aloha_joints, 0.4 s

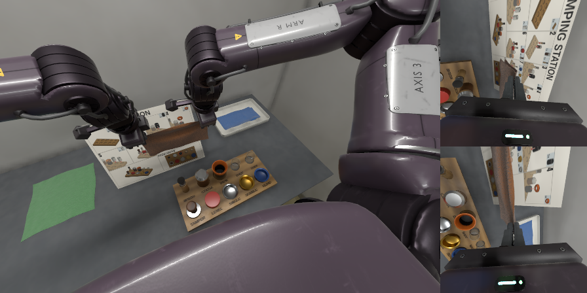R joints 123 32 -111 114 -72 -2 80, 513 -105 279, 42 0 -91, 91 2 42, 2. L joints 122 32 -111 115 -72 -2 -98, 511 104 278, 42 0 -91, 91 2 42, 2. Torso joints 778. Base. Camera 124 -27 659, 54 -21 -81, -36 -93 0
[2.131, 0.567, -1.931, 2.007, -1.261, -0.034, -1.706, 0.02, 2.139, 0.558, -1.941, 1.998, -1.253, -0.027, 1.394, 0.02, 0.778, 0.000, 0.000, 0.000]

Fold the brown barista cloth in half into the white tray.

[2.131, 0.570, -1.931, 2.010, -1.260, -0.036, -1.706, 0.00, 2.140, 0.556, -1.941, 1.999, -1.254, -0.028, 1.397, 0.00, 0.778, 0.032, -0.106, -0.009]
